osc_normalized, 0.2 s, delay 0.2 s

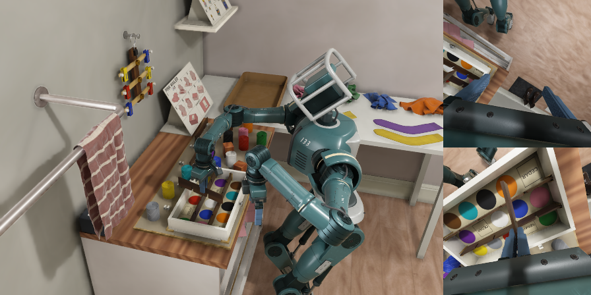R 507 19 141, 2 -2 -100, 60 80 0, 4. L 351 328 290, -1 -1 -100, 0 100 -1, 110. Base. Camera 561 1368 1210, -8 -84 -54, -100 9 0

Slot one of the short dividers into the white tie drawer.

[-0.013, 0.090, -0.067, -0.006, 0.001, 0.139, 1.00, 0.000, 0.000, 0.000, 0.000, 0.000, 0.000, -1.00, 0.000, 0.000, 0.000]
